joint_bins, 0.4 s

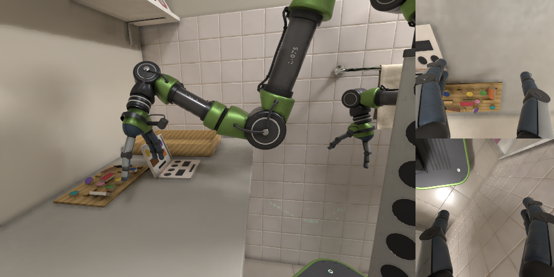R joints 4 -47 134 -1 -109 -4, 175 -226 784, 31 0 -95, 95 0 31, 126, tips 0 -75 146, 12 74 147, -12 74 147. L joints 44 11 109 -42 -107 -116, 340 575 908, 0 0 -100, -59 81 0, 126, tips 0 75 145, 12 -74 147, -12 -74 147. Torso joints 613. Base. Camera -248 741 1130, 81 -52 -26, -56 -83 -5

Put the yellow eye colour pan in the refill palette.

126 127 131 129 125 130 255 128 128 128 128 128 128 128 128 128 128 129 131 127 125 125 255 128 128 128 128 128 128 128 128 128 99 128 128 128
